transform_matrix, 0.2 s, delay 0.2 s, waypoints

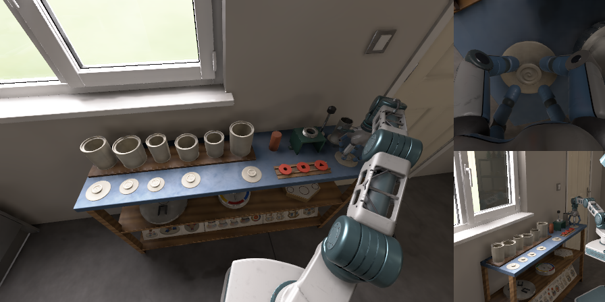R 706 -253 795, 0 0 -100, 72 -70 0, 48, tips 0 -33 157, 33 0 158, 0 33 158, -33 0 158. Base. Camera 18 181 1443, 66 15 -74, 22 -97 0
matrix: 0.697 0.717 0.000 0.706 0.717 -0.697 0.002 -0.253 0.001 -0.001 -1.000 0.795; gripper: 0.048; thumb: 0.000 -0.033 0.157; index: 0.033 0.000 0.158; middle: 0.000 0.033 0.158; ring: -0.033 0.000 0.158
base: 0.000 0.000 0.000

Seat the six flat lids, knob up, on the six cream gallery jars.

matrix: 0.697 0.717 -0.001 0.706 0.717 -0.697 -0.001 -0.252 -0.001 0.000 -1.000 0.781; thumb: 0.000 -0.034 0.157; index: 0.034 0.000 0.157; middle: 0.000 0.034 0.157; ring: -0.034 0.000 0.157
